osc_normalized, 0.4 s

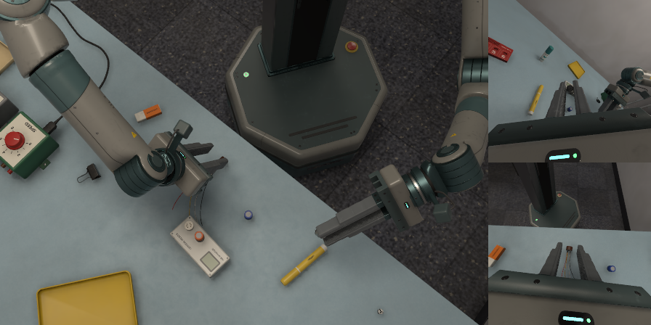R 403 -411 78, -26 51 -82, 89 45 0, 36. L 643 -252 172, 14 -93 -33, -51 -35 78, 17. Camera 772 -440 1122, -31 8 -95, 28 96 -1

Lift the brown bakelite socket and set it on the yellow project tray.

[-0.001, -0.001, 0.000, 0.000, 0.000, 0.000, 0.44, 0.440, 0.332, 0.133, -0.032, 0.380, 0.235, 1.00]
